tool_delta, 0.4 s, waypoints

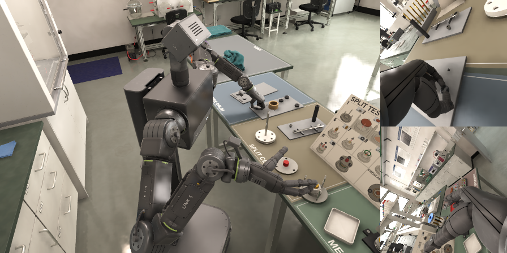R 216 443 406, 91 -4 40, 40 27 -88, 81, tips 13 -10 103, 18 89 104, 3 90 105, -11 90 102, -24 88 86. L 333 835 1231, 0 100 0, -92 0 39, 6, tips 15 -25 90, 15 -50 92, 6 -38 54, -8 -35 48, -18 -35 44. Base. Camera 852, -5 60 80, 100 8 0

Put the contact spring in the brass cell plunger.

R500501499500500500500 L516492470500499500494t501497499i501504498m500500500r500501501l500501501 B500500500
